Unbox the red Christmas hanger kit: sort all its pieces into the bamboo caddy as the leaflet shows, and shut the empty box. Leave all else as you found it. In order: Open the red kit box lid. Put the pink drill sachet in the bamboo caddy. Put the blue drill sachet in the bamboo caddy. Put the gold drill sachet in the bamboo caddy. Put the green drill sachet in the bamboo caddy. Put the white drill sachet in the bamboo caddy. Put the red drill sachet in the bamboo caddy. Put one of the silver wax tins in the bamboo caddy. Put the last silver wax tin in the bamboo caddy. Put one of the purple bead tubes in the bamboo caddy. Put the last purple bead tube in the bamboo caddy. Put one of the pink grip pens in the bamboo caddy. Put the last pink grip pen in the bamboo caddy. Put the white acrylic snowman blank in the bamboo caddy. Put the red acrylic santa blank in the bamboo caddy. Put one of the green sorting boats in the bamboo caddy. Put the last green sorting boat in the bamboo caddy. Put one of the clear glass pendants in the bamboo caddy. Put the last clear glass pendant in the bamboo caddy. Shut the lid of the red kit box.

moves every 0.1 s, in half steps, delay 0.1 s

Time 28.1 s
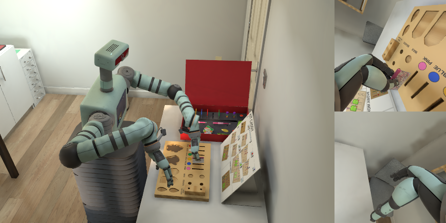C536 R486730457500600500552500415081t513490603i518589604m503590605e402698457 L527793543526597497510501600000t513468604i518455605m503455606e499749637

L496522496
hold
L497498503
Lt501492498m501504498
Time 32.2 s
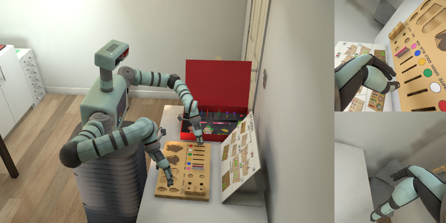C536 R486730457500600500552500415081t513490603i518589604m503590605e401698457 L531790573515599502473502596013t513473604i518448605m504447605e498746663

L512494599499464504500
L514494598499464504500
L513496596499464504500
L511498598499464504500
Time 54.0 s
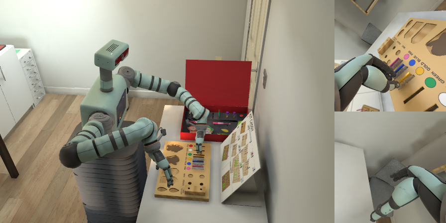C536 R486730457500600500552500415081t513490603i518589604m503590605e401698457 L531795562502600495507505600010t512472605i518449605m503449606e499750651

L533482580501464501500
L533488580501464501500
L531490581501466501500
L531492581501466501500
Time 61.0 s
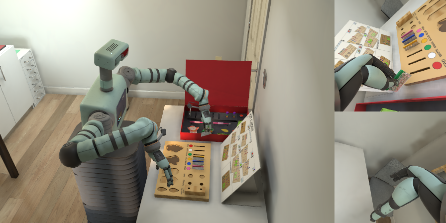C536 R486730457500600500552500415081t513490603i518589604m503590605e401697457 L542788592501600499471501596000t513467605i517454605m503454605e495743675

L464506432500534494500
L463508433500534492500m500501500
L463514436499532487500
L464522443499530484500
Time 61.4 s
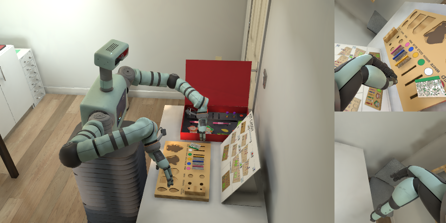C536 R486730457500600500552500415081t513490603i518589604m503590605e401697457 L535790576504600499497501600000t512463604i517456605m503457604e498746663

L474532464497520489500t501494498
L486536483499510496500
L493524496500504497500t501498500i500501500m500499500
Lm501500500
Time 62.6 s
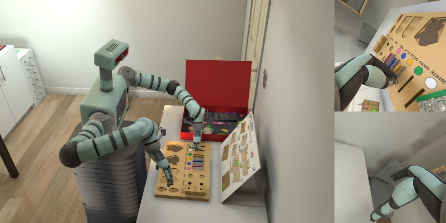C536 R486730457500600500552500415081t513490603i518589604m503590605e401697457 L529799567513599497514501599000t512463604i517455605m503457605e497752656

hold
hold
L499496501t500498499i500501500m500501499
Lt500508502i500489503m501505495
Lt500523503i499478503m502511479
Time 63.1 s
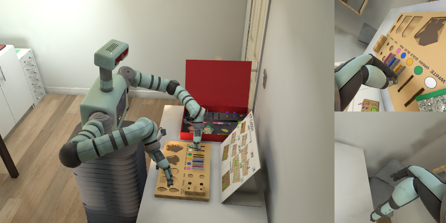C536 R486730457500600500552500415081t513490603i518589604m503590605e401697457 L530799567513599497514501599000t512464604i518454606m503458604e497752656

Lt498540500i496463499m502508466
Lt501532499i497470497m501501468
Lt501526496i497478495
Lt501514497i498490497
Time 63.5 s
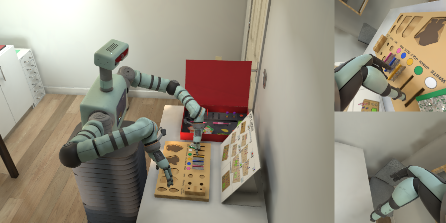C536 R486730457500600500552500415081t513490603i518589604m503590605e401697457 L530799567513599497514501599045t512500606i515418606m505466568e497752656

Lm500499497
Lm500499497
hold
hold
L497478503
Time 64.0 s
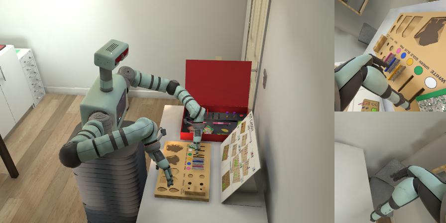C536 R486730457500600500552500415081t513490603i518589604m503590605e401697457 L530799567513599497514501599061t513510603i513411604m505464563e497752656

L498460507499502501500t500493501i500503501
L498456524501512504500t500490499i500508501
L496462542503522509500t500487494i500511497
L495474549504528510500t500488488i500512491
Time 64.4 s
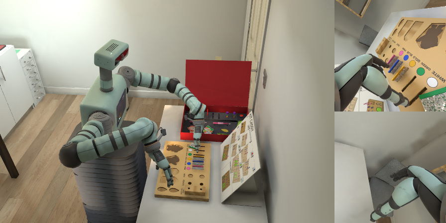C536 R486730457500600500552500415081t513490603i518589604m503590605e401697457 L529792569511599497518501598053t513504604i513415605m505464562e498749658

L496488551504530510500t500492491i499510491
L498504552504530510500t500498500i500504499m500500499
L498518547504526510500t500500498i500499498m500499500
L498528530503518506500t500500498i500499498m500500501
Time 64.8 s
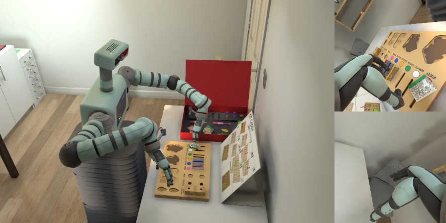C536 R486730457500600500552500415081t513490603i518589604m503590605e401697457 L529790580503600498539500592034t513492595i512428597m505464562e498747661

L497532514t500497497i500502498m500500499
L497520506501502501500t500495499i501505500m500500497
Lt500500498i500501497m500501500
Lt499500500i500501499m500500501
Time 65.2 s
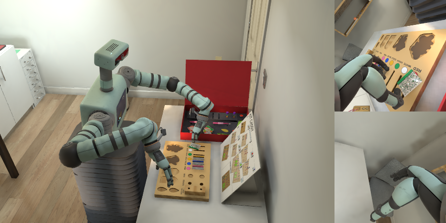C536 R486730457500600500552500415081t513490603i518589604m503590605e401697457 L529796584500600500546500589031t513490593i513430596m505463561e497750661

Lt500503499i500498497
L497500503t500500499i500499500
L499516504t500501499i500500498
L500534503501500499500
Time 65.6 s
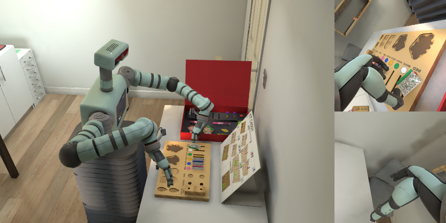C536 R486730457500600500552500415081t513490603i518589604m503590605e401697457 L528797584500600500546500589032t513491592i513430594m505463562e497750661

L499544501
L497546503
L497542503
L497536500
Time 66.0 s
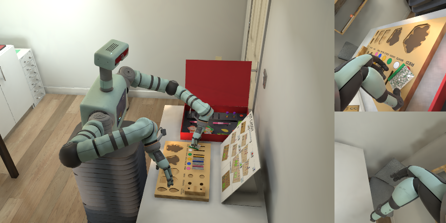C536 R486730457500600500552500415081t513490603i518589604m503590605e401697457 L529808584500600501546499589032t513492592i513430592m505463562e496754659

L499520501
hold
hold
Lt500497499i500502500
Lt500495499i500505500
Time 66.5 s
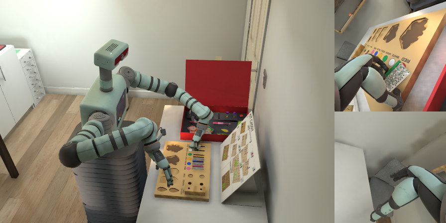C536 R486730457500600500552500415081t513490603i518589604m503590605e401697457 L529811584500600500546499589032t513492591i513430592m505463562e495757658

hold
Lt501495500i501505500
Lt501496500i501505500
Lt500499500i500501500
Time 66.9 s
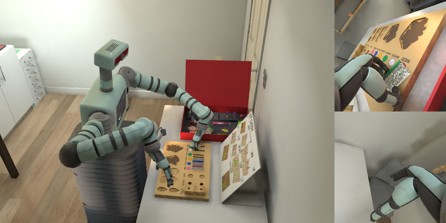C536 R486730457500600500552500415081t513490603i518589604m503590605e401697457 L529811584500600500546499589025t513487591i513434592m505463562e495757658

Lt500499499i500503499m500500499
Lt500497499i500504499m500500497
hold
Lm500500497
Lm500500497
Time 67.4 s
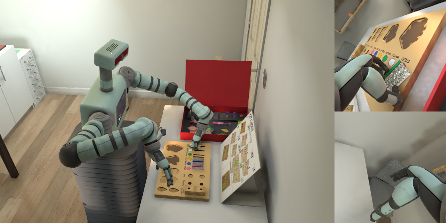C536 R486730457500600500552500415081t513490603i518589604m503590605e401697457 L529811584500600501546499589024t513486590i513436591m505463559e495757658

hold
Lm500500497
hold
L499494501
L499490501
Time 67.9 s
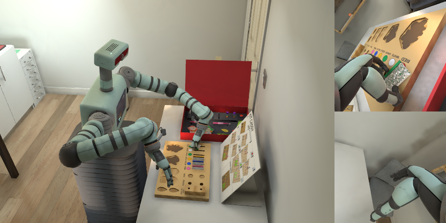C536 R486730457500600500552500415081t513490603i518589604m503590605e401697457 L529811584501600501546499589024t513486590i513436591m505463556e495757658

L497486503
L497482503
L499480501
L499476501
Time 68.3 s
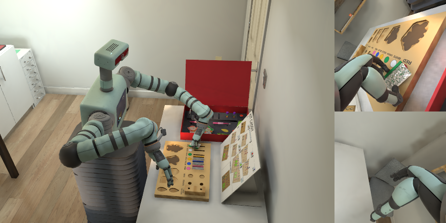C536 R486730457500600500552500415081t513490603i518589604m503590605e401697457 L528809584500600501546499589024t513486590i513436591m505463555e495756658

L497462503
L497444503499498499500
L491426508497496497500e509460527
L484418515497492494500
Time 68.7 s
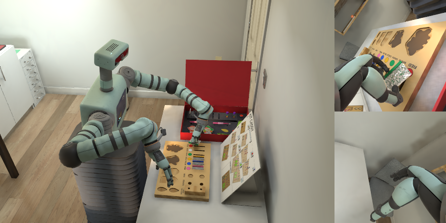C536 R486730457500600500552500415081t513490603i518589604m503590605e401697457 L528801584501600500546499589024t513486590i513436591m505463555e496752660

L467438526496484487500
L453464537492478480500
L448480542491476476500
L451490539492476477500
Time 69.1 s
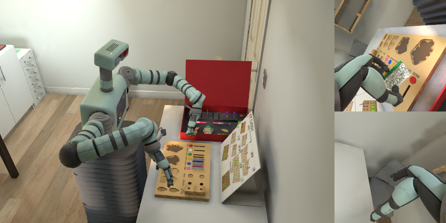C536 R486730457500600500552500415081t513490603i518589604m503590605e401697457 L522788589512599497535498594024t513486590i513436591m505463555e493746676

L457496536492476477500t500496500i501505499m500499499
L463498536493476476500
L471498533496476476500
L481498529498476475500
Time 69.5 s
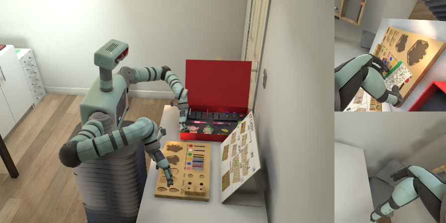C536 R486730457500600500552500415081t513490603i518589604m503590605e401697457 L514787598531595496516499599024t513486591i514436592m505462554e483746691

L497498525498474475500
L510498521500474475500
L522498517502474473500
L531500512502474473500
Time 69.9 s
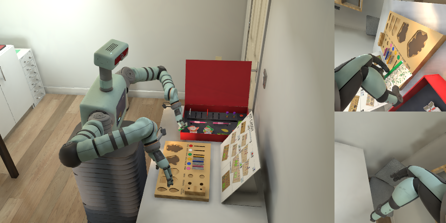C536 R486730457500600500552500415081t513490603i518589604m503590605e402697457 L513786603549587503496499600025t513486591i514436592m505462554e477749697

L528500506503474475500
L523500503506474475500
L513502499508476473500
L506504494509476475500
